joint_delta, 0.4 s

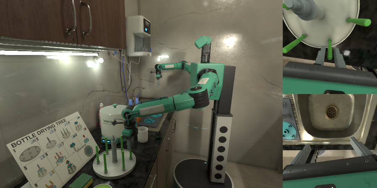R joints 125 79 -122 114 -83 89 -146, 476 -449 289, 0 0 -100, -1 -100 0, 110. L joints 70 70 -84 71 88 -76 -9, 581 630 105, 0 0 -100, -18 -98 0, 24. Torso joints 756. Base. Camera 382 1402 609, 16 -96 -23, -99 -16 -2

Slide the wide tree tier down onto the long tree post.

L522511514516497463505500 B500500500
